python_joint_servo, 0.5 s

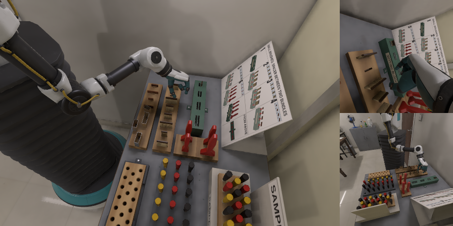R joints 7 4 87 -29 -66 21, 460 -357 73, -12 -34 -93, 93 -37 1, 27, tips 15 18 124, 15 76 126, 6 44 74, -10 40 66, -22 39 60. Torso joints 450. Base. Camera 14 -706 704, 43 39 -81, 70 -71 3
arm.servo_j([0.122, 0.078, 1.520, -0.499, -1.148, 0.360])
arm.gripper.move(0.027)
arm.move_thumb(0.015, 0.018, 0.124)
arm.move_index(0.015, 0.076, 0.126)
arm.move_middle(0.006, 0.044, 0.074)
arm.move_ring(-0.010, 0.040, 0.066)
arm.move_little(-0.022, 0.039, 0.060)
torso.move(0.450)
base.move(0.000, 0.000, 0.000)

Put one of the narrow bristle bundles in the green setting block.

arm.servo_j([0.103, 0.024, 1.523, -0.677, -1.405, 0.710])
arm.move_thumb(0.015, 0.017, 0.124)
arm.move_middle(0.006, 0.044, 0.073)
arm.move_little(-0.021, 0.039, 0.059)
